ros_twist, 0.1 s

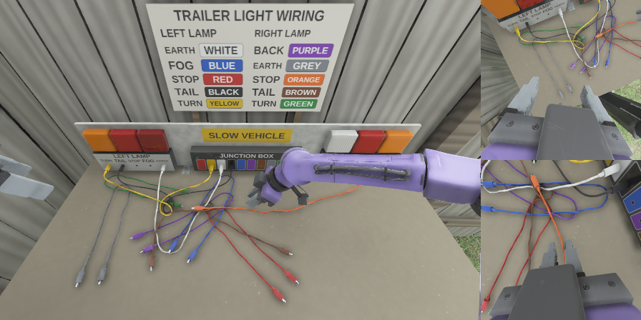R 491 -33 68, 11 49 -86, 98 -21 0, 18. L 376 404 303, 32 -20 -93, -54 -84 0, 80. Base. Head 0 46. Camera 130 0 621, 69 1 -72, 1 -100 0

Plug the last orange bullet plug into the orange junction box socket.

right_twist: {linear: {x: 0.000, y: 0.000, z: 0.000}, angular: {x: 0.00, y: 0.00, z: 0.00}}
right_gripper: {position: 0.018}
left_twist: {linear: {x: 0.000, y: 0.000, z: 0.000}, angular: {x: 0.00, y: 0.00, z: 0.00}}
left_gripper: {position: 0.080}
cmd_vel: {linear: {x: 0.000, y: 0.000}, angular: {z: 0.00}}
head: {pan: 0.00, tilt: 0.00}
